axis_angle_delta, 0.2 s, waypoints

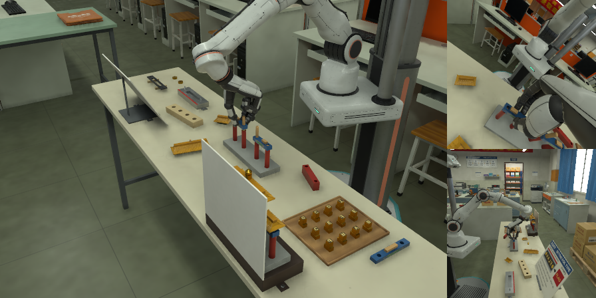R 517 224 120, 1 -1 -100, -94 -35 -1, 15, tips 21 46 177, 33 83 178, 9 82 178, -14 61 80, -31 59 72. Base. Camera 788 1483 781, -14 -84 -52, -98 18 -2

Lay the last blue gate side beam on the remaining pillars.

position: 0.0 0.1 -0.8; gripper: 0.0; thumb: 0.2 1.6 -0.5; index: -0.1 -0.8 -0.3; middle: -0.1 -0.7 -0.3; ring: 0.0 0.0 0.0; little: 0.1 0.0 0.1
base: 0.0 0.0 0.0
